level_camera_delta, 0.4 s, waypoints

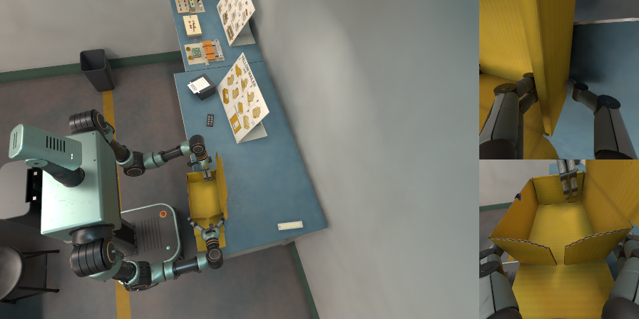R -52 1325 297, -20 41 89, 98 5 20, 126, tips 0 -89 136, 12 89 137, -12 88 138. L -56 1341 516, 22 93 -30, -13 34 93, 20, tips 0 17 144, 12 -21 145, -12 -20 145. Base. Camera 2167, 7 91 42, 100 -8 0

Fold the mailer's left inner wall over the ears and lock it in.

R500500500t500499500i500500500m500500500 L499496503477505496485t500481492i500514495m500515495 B500500500
